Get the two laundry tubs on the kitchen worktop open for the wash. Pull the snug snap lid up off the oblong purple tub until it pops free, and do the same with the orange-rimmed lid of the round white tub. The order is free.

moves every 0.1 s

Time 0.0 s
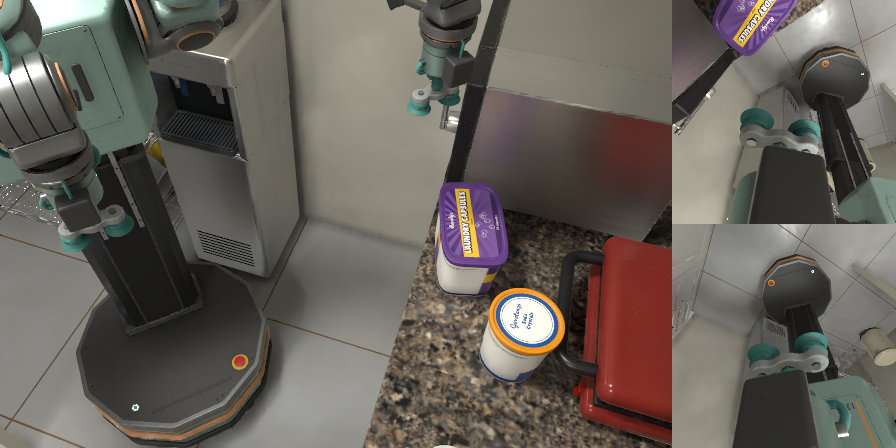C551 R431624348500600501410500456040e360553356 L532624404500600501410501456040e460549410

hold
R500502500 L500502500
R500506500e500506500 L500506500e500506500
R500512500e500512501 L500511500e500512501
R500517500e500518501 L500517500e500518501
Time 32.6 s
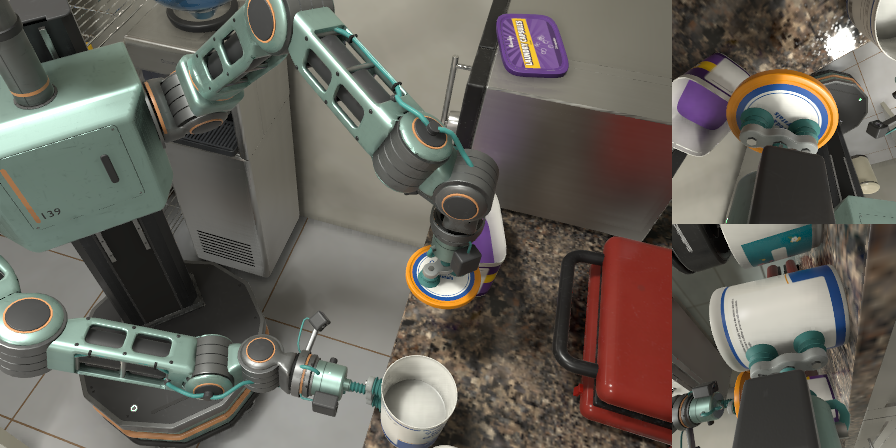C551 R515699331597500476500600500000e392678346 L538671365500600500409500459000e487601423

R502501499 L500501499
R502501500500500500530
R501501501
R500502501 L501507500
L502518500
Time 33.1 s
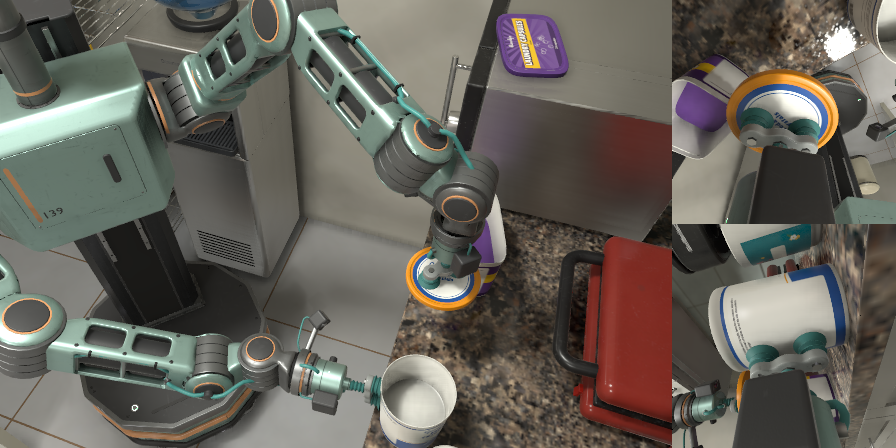C551 R516699332597501475500600500040e391678345 L539674366500600500409500459000e487601423

R498501498 L499525498e505504499
R491498495 L491527494e510508499
R484497496 L489529493
R484499502 L497533498
R480501507499499500500 L504537502
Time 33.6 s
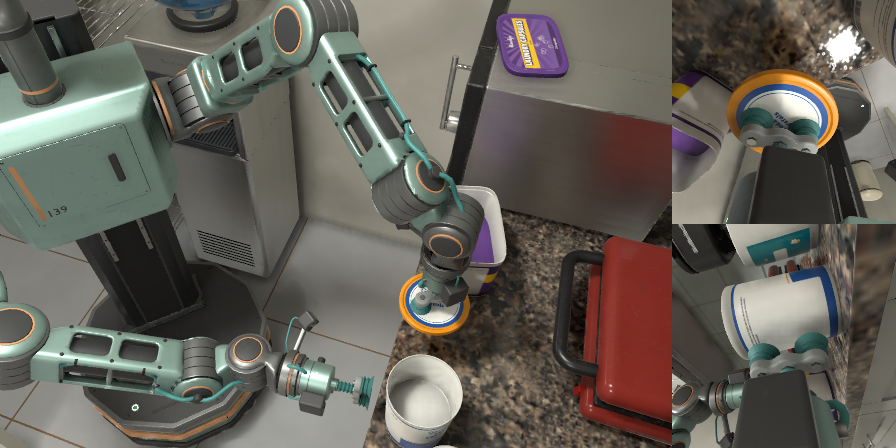C551 R510699332597500475500600500040e386676339 L537691364500600501409500459000e492606421

R468501510 L504537501
R453496507500500500500 L500535499
R445492502 L497533498
R446491500e458487474 L498529499
R449491500e457489477 L501524500499500500500
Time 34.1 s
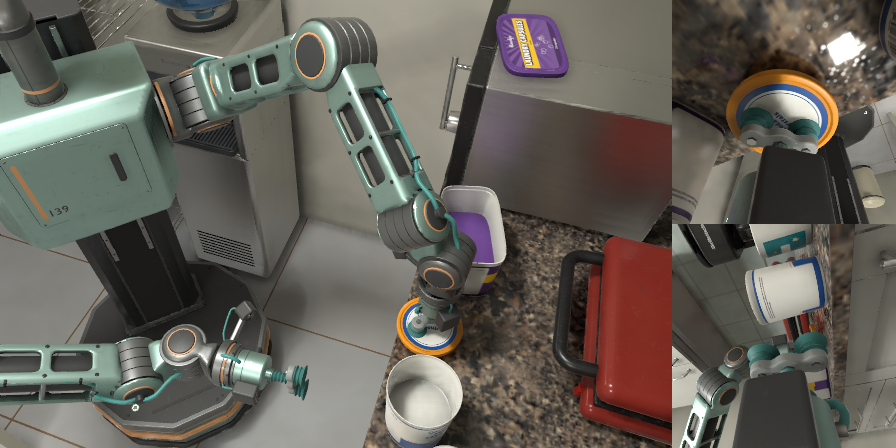C551 R484696334597500475500600500040e366669324 L538709364500600501409500459000e498614419

R449491499e456489480 L502518501
R447490498e455487484 L500513500
R446490498e454489487 L499508500500500500530
R447490498e452491488
R454492498
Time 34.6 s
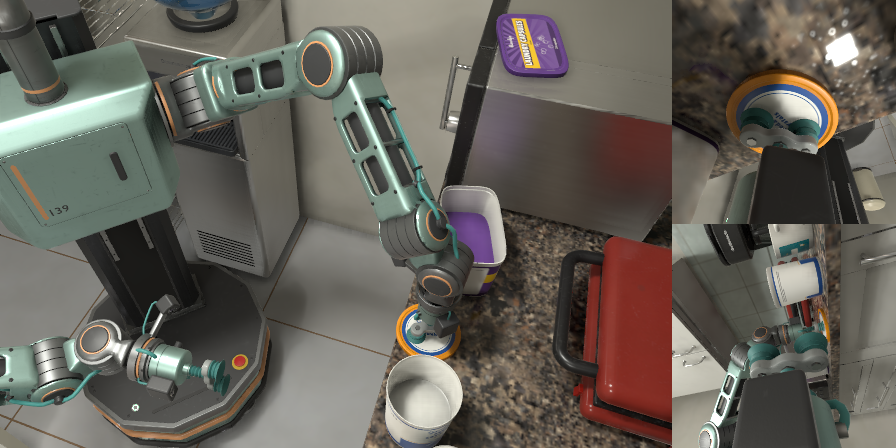C551 R454691334597500475500600500040e340663316 L538713364500600500409500459040e500617418

R463494499
R476495499
R490498500
hold
hold
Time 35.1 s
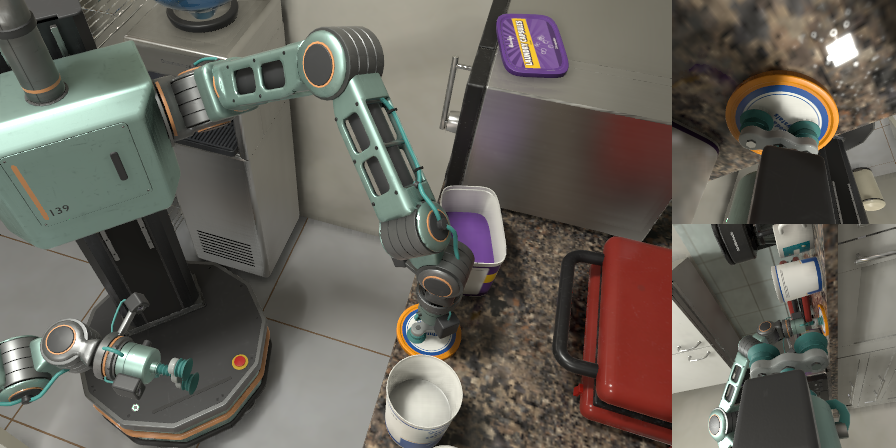C551 R446689333597500476500600500040e330661315 L538714364500600500409500459040e500617418

hold
hold
L500488500
L500476500500500499500
L499468500500502496500
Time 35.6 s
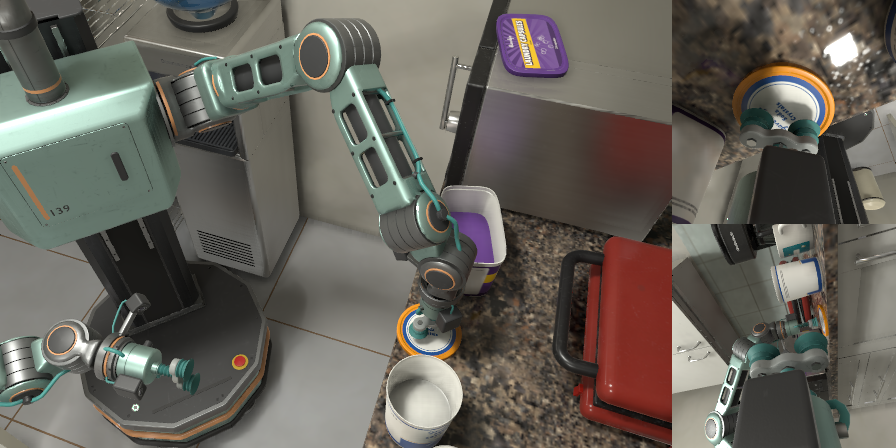C551 R446689333597500476500600500040e330661315 L538707364501600500409501459040e498614419

L499466501499504492500
L500464501499506488500
L500461501499507485500
L500460500499508484500
L499461500499508484500e475477509
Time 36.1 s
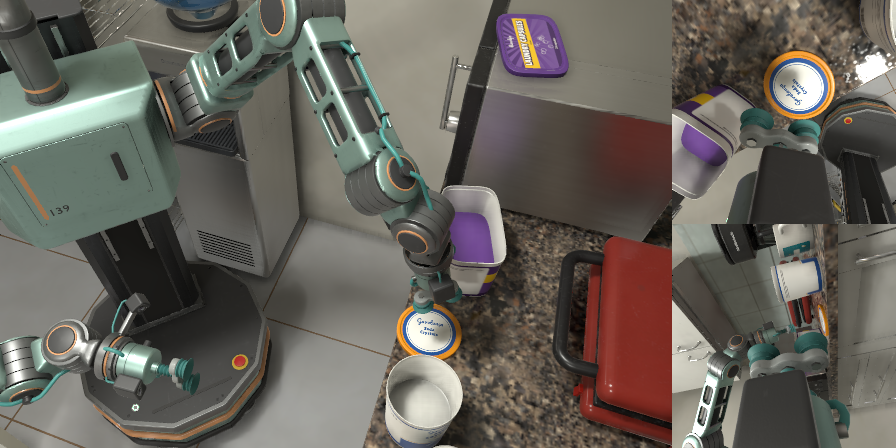C551 R446689333597500476500600500040e330661315 L538686364526597496407524471040e486600423

L499464500499507484500
L498467500499507483500
L495473499499508484500
L489478498499508484500
L482484497498508484500
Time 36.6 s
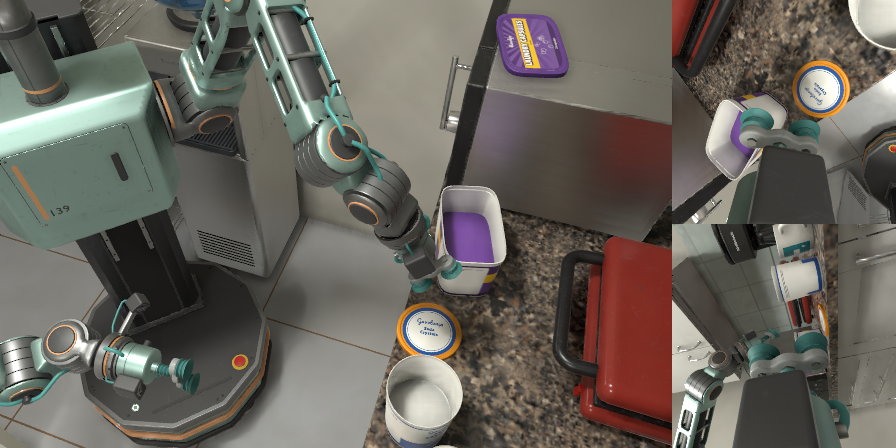C551 R446689333597500476500600500040e330661315 L534671364553584488415551484040e472590428

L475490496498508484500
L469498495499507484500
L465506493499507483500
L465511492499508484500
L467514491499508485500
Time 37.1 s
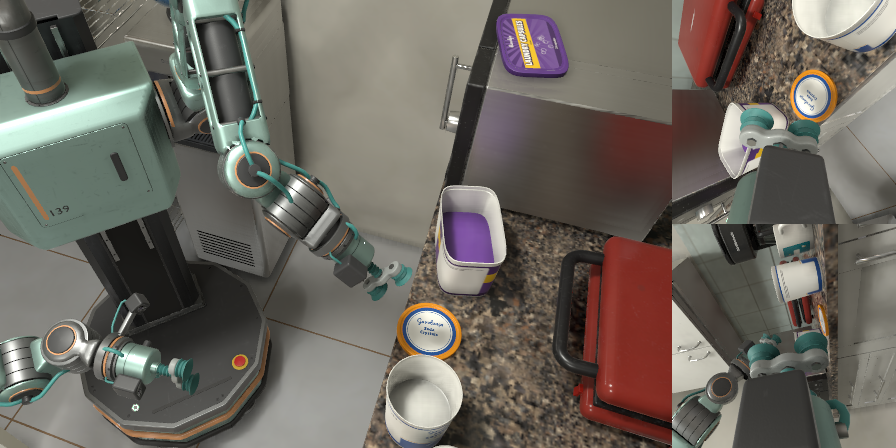C551 R446689333597500476500600500040e330661315 L517673360573564476433574493040e455586423

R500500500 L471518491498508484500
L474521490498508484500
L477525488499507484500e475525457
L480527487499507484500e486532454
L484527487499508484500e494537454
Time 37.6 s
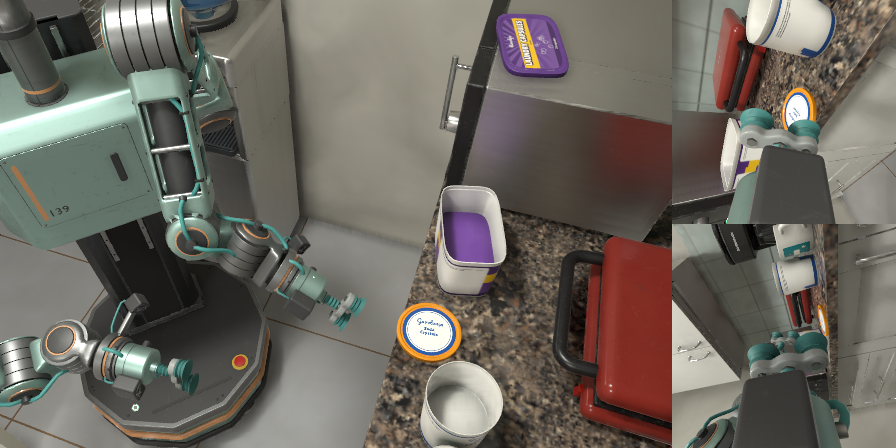C551 R446689333597500476500600500040e330661315 L504684354584541465455589499040e441596402

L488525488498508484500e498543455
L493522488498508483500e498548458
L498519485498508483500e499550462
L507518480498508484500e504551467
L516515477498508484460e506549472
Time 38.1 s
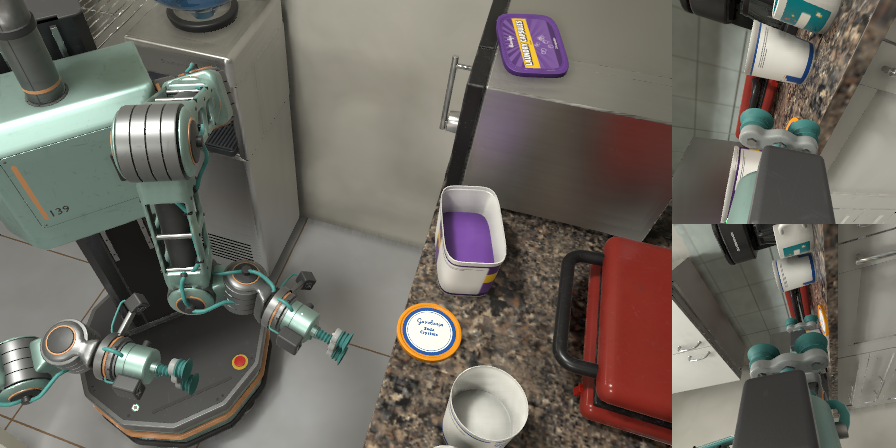C551 R446689333597500476500600500040e330661315 L503697345585512449487599501040e441621381

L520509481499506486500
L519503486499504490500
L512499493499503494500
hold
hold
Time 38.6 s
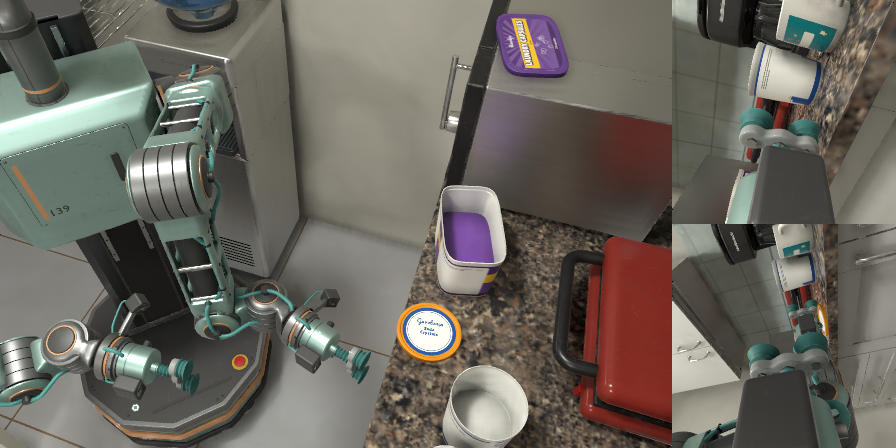C551 R446689333597500476500600500040e330661315 L509698340583500444500600500000e443633375

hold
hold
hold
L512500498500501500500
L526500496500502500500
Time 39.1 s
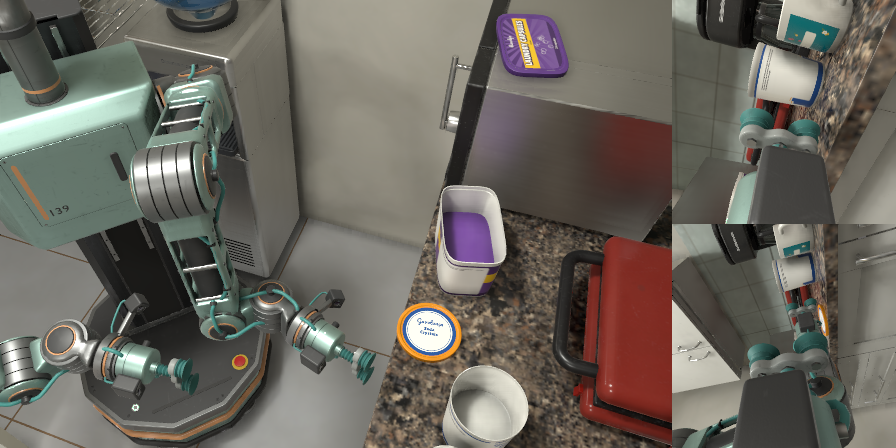C551 R446689333597500476500600500040e330661315 L512698339582500443500600500000e445633376

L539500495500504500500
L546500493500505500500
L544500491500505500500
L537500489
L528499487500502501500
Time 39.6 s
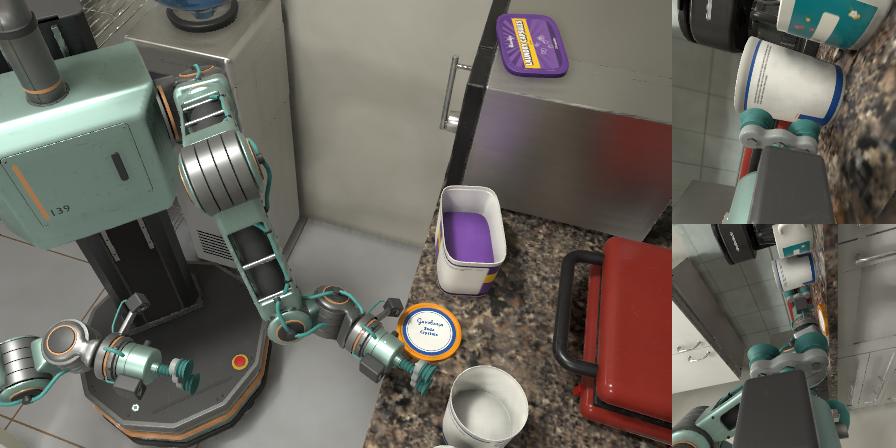C551 R446689333597500476500600500040e330661315 L533698335579499438501600500000e460632379

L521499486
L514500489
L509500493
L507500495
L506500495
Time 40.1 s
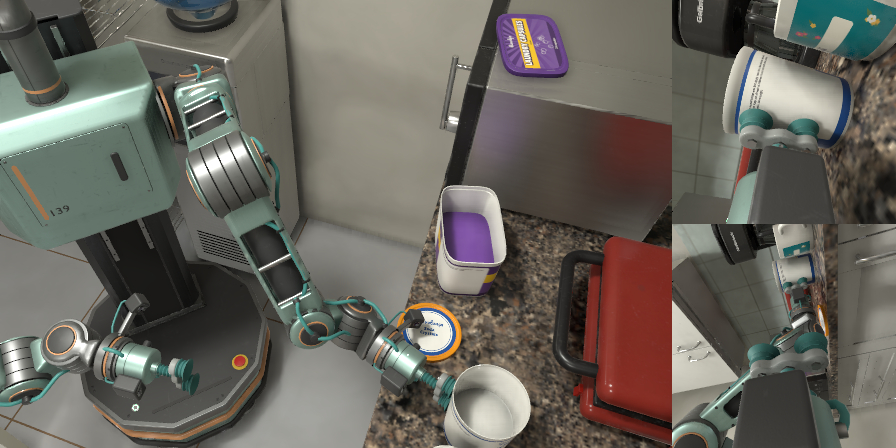C551 R446689333597500476500600500040e330661315 L541698329578500437500600500000e462633379

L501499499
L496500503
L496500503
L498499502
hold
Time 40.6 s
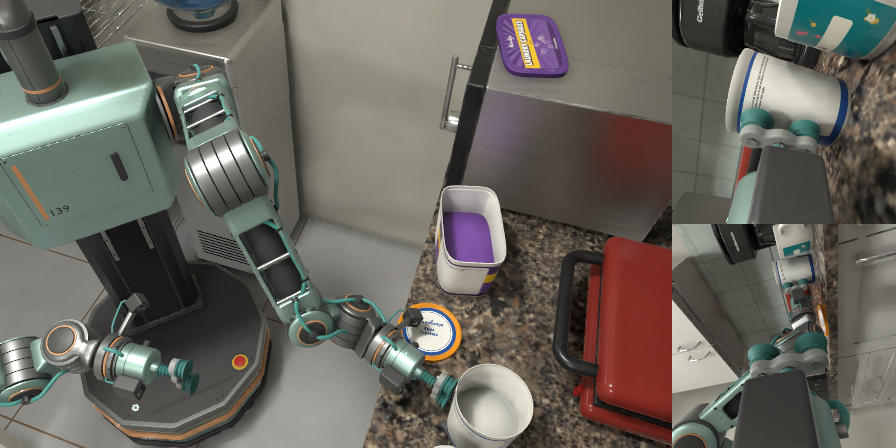C551 R446689333597500476500600500040e330661315 L540698330578500437500600500000e462633379

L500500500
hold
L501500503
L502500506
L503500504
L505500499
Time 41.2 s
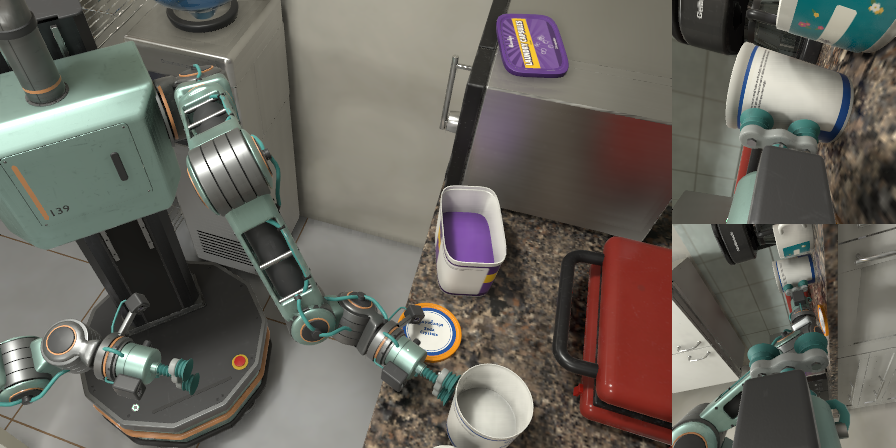C551 R446689333597500476500600500040e330661315 L541698331578500437500600500000e463633380

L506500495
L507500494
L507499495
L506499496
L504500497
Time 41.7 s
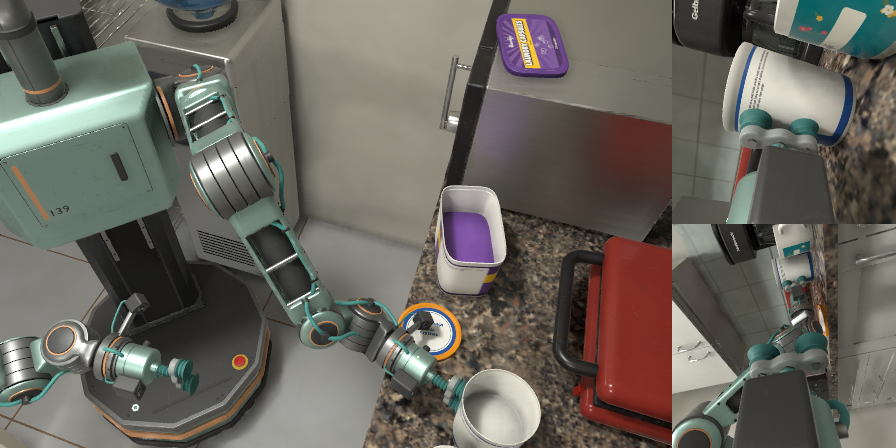C551 R446689333597500476500600500040e330661315 L545698328578500437500600500000e464634379

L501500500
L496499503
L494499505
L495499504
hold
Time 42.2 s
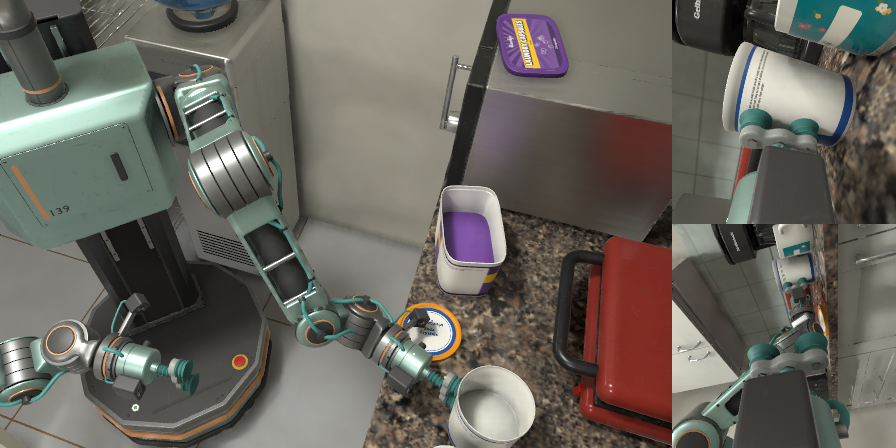C551 R446689333597500476500600500040e330661315 L543698330578500437500600500000e463633379

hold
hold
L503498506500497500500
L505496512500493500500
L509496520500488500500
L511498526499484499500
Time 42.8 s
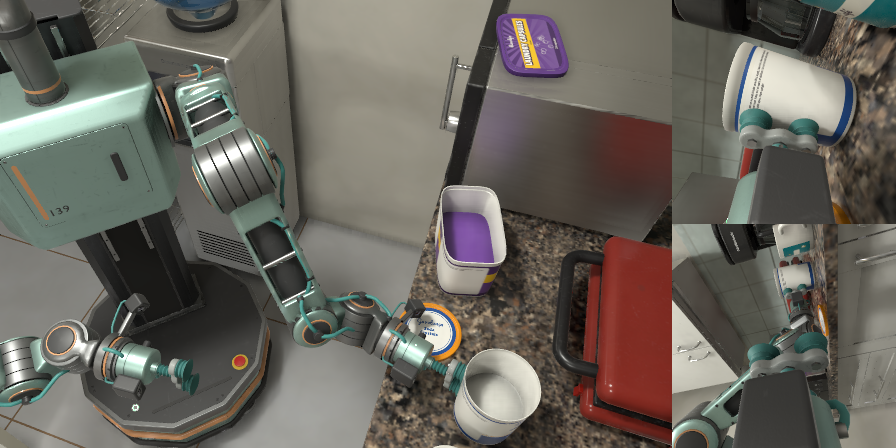C551 R446689333597500476500600500040e330661315 L546697336586501449499600500000e464633380

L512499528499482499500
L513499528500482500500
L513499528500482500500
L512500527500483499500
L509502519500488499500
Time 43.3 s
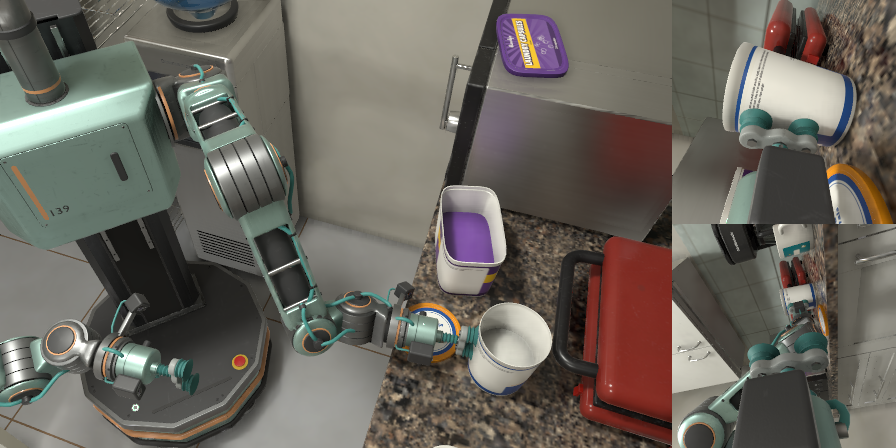C551 R446689333597500476500600500040e330661315 L552697351598500480500600501000e468635380

L506504511500492500530
L503503506
hold
hold
hold
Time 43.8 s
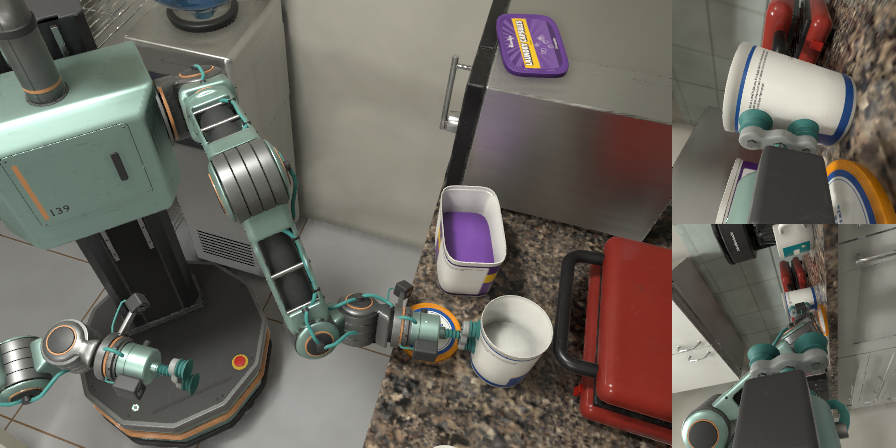C551 R446689333597500476500600500040e330661315 L554698353599500485500600500040e469637380

hold
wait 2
L498500500
L496500501
L491499502
L485499503e483499494
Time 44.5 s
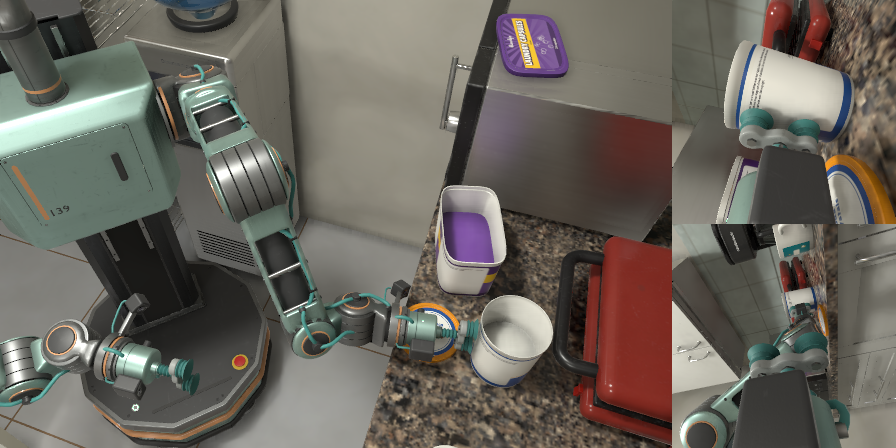C551 R446689333597500476500600500040e330661315 L551698353599501484499600500040e467637380

L474497504
L463494506
L457493507
L455493508e464492495
L461494507e460495495
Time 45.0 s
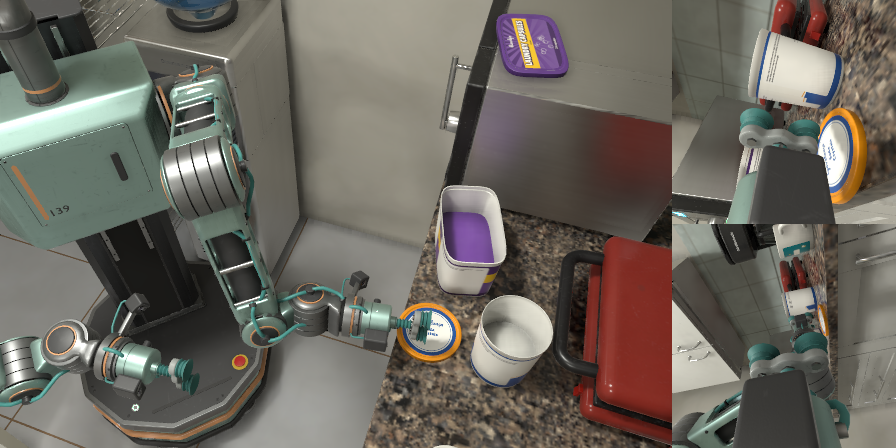C551 R446689333597500476500600500040e330661315 L532696356599501484499600500040e452632377

L471495505500499499500e469498497
L485497502
L496500501
hold
hold
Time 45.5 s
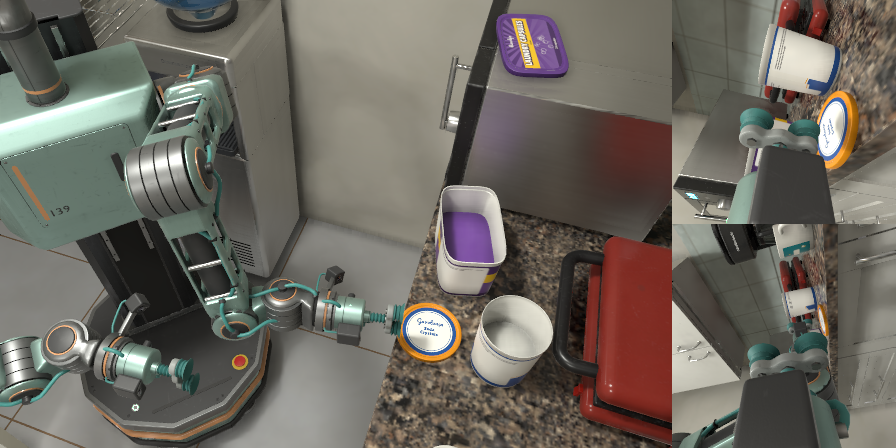C551 R446689333597500476500600500040e330661315 L524695358599500485500600500040e443632376

hold
hold
hold
hold
hold
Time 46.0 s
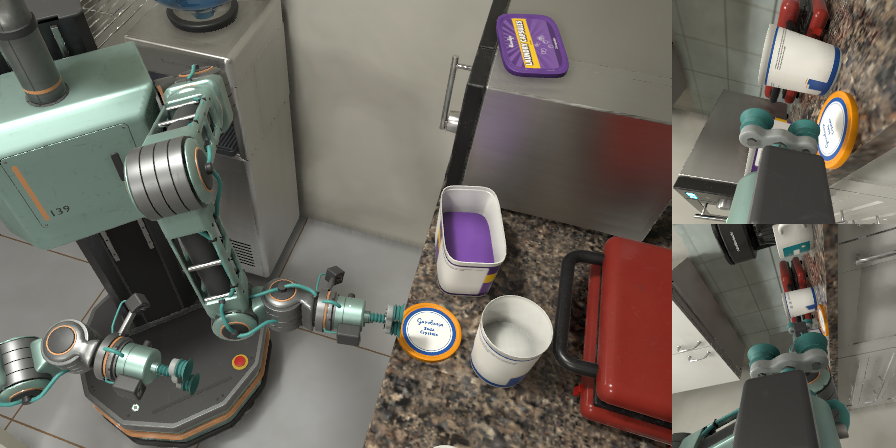C551 R446689333597500476500600500040e330661315 L524695358599500485500600500040e443632376

hold
hold
hold
hold
hold
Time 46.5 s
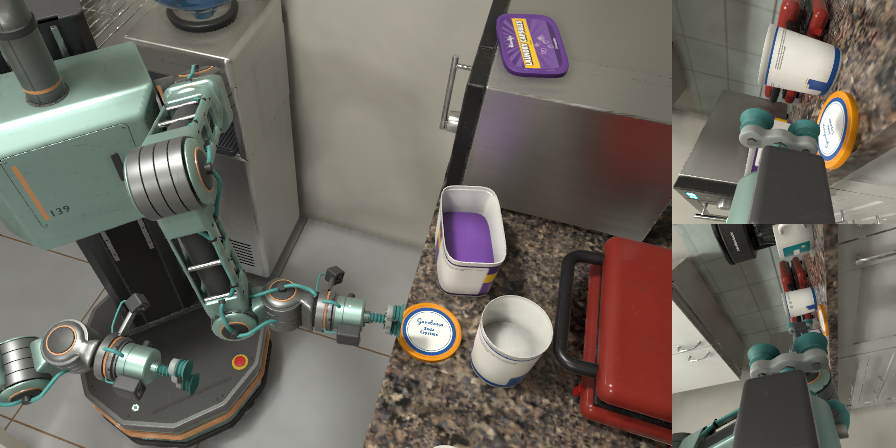C551 R446689333597500476500600500040e330661315 L524695358599500485500600500040e443632376

done
